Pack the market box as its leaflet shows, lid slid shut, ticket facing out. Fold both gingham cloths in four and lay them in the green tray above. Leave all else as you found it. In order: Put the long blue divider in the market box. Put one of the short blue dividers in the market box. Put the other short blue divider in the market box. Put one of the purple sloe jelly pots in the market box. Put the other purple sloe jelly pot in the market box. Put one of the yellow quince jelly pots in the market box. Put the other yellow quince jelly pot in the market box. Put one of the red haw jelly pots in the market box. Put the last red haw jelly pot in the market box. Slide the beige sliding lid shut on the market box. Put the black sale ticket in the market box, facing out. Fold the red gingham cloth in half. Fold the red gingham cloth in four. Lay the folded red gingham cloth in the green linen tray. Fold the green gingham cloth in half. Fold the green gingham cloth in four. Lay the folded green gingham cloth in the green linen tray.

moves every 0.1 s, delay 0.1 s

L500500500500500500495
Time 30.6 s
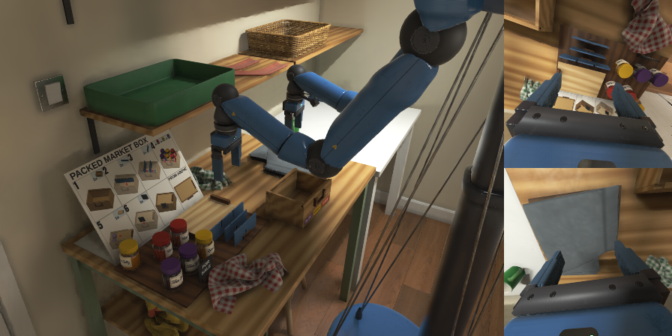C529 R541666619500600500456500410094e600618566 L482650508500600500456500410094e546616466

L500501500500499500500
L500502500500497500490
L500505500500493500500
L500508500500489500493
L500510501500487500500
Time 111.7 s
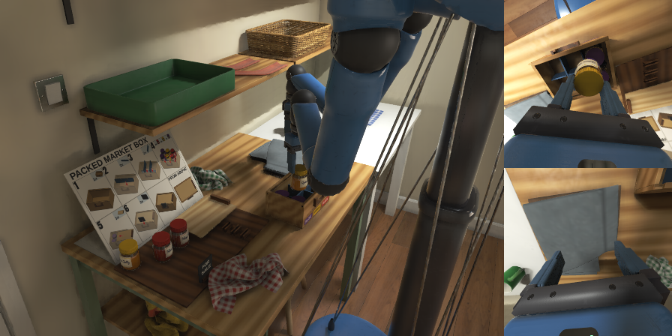C529 R541666619500600500456500410094e583622552 L539663535500600500412500453049e547624458

R479499493500496501500 L491499492500496500500 B500500481
R478500492500496501500 L490499492500496500500 B500500480
R477500491500496500500 L490499492500496500500 B500500478
R477499492500496500500 L490499491500496501500 B500500477
R477499492500496500500 L489499491500496501500 B500500477
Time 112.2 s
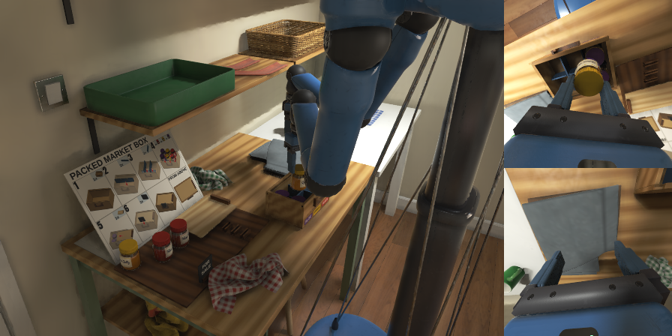C529 R541666619500600500456500410094e585621553 L539663535500600500412500453049e545625458

R476500491500495500500 L489499491499495500500 B500500478
R476500491500495500500 L489499491499495500500 B500500478
R476499492500496501500 L490500491500496500500 B500500477
R477499492500496501500 L490500491500496500500 B500500478
R478500491500496500500 L490499492500496500500 B500500479
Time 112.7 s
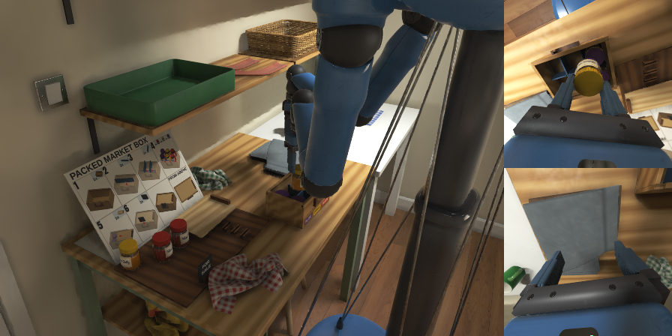C529 R541666619500600500455500410094e587619554 L539663535500600500412500453049e543626458

R479499492500496500500 L491498493500496500500 B500500480
R480499493500496500500 L491499493500496500500 B500500481
R482500494500496500500 L492500493500497500500 B500500482
R484500494500497500500 L493499494500497500500 B500500484
R486499495500498501500 L494499495500497500500 B500500486
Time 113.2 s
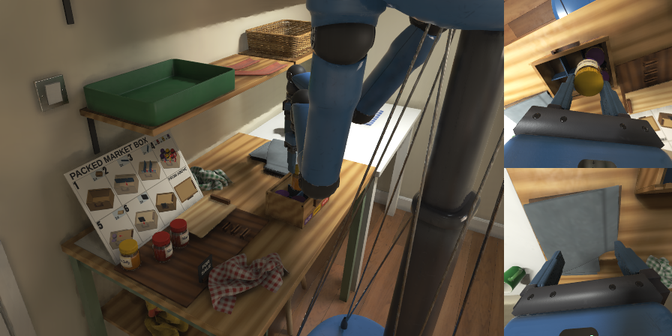C529 R542666619501600500456500410094e589617555 L539663535500600500411500454049e542627458

R488499496500498501500 L495499495500498500500 B500500488
R490500496500498500500 L496499496500498500500 B500500491
R493500497500498500500 L496499497 B500500493
R495499498 L497499498500499500500 B500500495
R497499499 L499499499 B500500497
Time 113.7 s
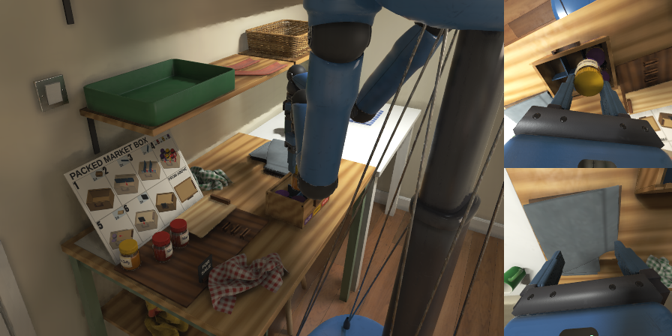C529 R542666619500600500455500410094e590616555 L539663535500600500411500454049e541628459

hold
hold
hold
L503499502
L506499504
L510500507500501500500
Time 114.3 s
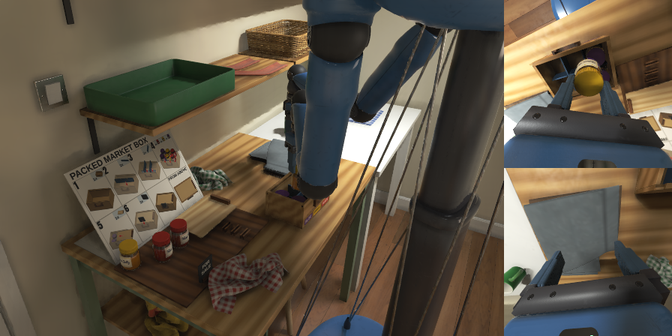C529 R542665619500600500455500411094e590616555 L540663535500600500411500454049e541627459

L514501510500502500500
L515502510
L513503510500501500500
L509506507
L505507503
